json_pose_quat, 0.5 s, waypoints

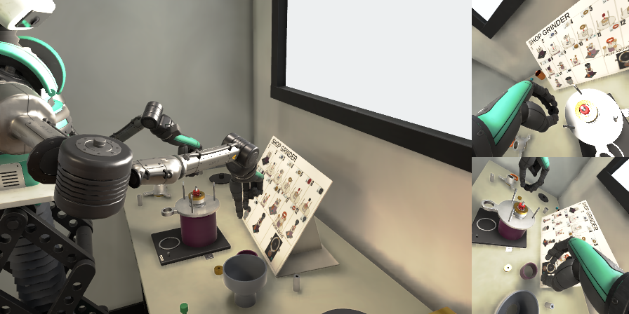R 482 -210 205, 0 0 -100, 50 86 0, 29, tips 15 25 125, 23 70 126, 6 69 126, -10 40 66, -21 39 60. L 428 62 215, 0 0 -100, -97 -26 0, 14, tips 15 -31 124, 25 -58 126, 7 -61 125, -10 -43 56, -22 -42 51. Base. Camera 172 -972 651, 34 87 -35, 93 -37 -2
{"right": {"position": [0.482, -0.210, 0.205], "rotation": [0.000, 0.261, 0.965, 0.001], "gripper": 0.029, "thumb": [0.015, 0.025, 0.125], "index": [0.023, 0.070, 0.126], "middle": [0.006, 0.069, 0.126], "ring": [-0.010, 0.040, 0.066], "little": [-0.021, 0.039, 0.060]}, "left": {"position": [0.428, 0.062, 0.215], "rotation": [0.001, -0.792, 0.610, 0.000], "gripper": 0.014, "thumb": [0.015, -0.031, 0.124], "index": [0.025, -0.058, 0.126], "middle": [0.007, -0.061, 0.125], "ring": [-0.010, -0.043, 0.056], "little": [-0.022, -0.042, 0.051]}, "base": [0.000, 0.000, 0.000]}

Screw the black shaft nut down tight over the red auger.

{"right": {"ring": [-0.010, 0.040, 0.065]}, "left": {"position": [0.423, 0.001, 0.215], "rotation": [-0.002, -0.792, 0.611, 0.001], "gripper": 0.000, "thumb": [0.018, -0.043, 0.121], "index": [0.022, -0.051, 0.124], "middle": [0.006, -0.057, 0.124], "little": [-0.021, -0.042, 0.051]}}
